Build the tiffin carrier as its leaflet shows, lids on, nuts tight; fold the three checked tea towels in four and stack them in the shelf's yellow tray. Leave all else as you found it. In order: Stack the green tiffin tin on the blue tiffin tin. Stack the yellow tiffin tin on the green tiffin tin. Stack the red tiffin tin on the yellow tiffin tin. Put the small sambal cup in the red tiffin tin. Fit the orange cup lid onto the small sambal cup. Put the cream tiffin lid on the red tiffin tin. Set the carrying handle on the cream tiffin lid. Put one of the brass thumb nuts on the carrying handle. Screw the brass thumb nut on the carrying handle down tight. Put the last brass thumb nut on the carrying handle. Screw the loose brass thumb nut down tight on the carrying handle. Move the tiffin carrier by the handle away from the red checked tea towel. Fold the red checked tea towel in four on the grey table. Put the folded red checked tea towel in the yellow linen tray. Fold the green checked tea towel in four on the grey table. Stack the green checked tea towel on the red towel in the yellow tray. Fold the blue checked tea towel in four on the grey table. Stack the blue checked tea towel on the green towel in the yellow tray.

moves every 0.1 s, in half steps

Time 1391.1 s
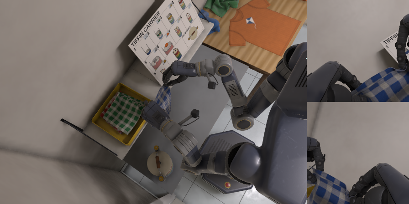C569 R483721351433571477426440530000t516540625i524550625m507550626r490543556l478542551e566763322 L466720326463579549560560447000t516462626i525450626m509448627r490457556l478459551e507771273

R498482489501500504500 L496484491505500504500
R490466481504500509500 L488466479507500507500
R486460476505500511500 L487460473508500509500
R485460474503500512500 L485460474507500510500
R486460476503500512500 L486460476507500510500
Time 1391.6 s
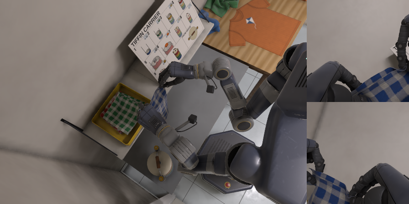C569 R479712345427565479431433528000t516540625i524550625m507550626r490543556l478542551e564760320 L461712321458574553556567451000t516462626i525450626m509448627r490457556l478459551e503768272

R488460479505500511500 L488460479508500509500
R491462482505502511500 L490462481508500509500
R491464482505500511500e493486486 L490462481508498509500e484488487
R491464482503500512500 L491464482508498509500
R492464484503500512500 L491464482508500509500
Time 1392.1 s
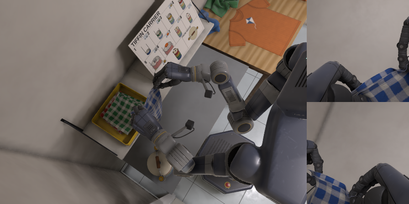C569 R474701340421558481439425525000t516540625i524550625m507550626r490543556l478542551e562757317 L457701316452566558550575457000t516462626i525450626m509448627r490457556l478459551e498764270

R493466486505500511500 L492466484507500510500
R495466489505500511500 L494466487508500512500
R496466491503500512500 L495466489509500511500
R496466491503500512500 L495466489508500509500
R495468489505500511500 L495468489508500509500
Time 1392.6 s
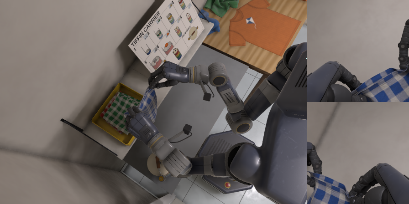C569 R471692337415551484447418522000t516540625i524550625m507550626r490543556l478542551e560754316 L454692312447556563543582463000t516462626i525450626m509448627r490457556l478459551e495762269

R495468489505500511500 L495468489508500509500
R495468489503500512500 L494468487507500510500
R495470492503500512500 L495470489507500510500
R495472492505500511500 L493472490508500509500
R496472493504500509500 L493472493508500509500
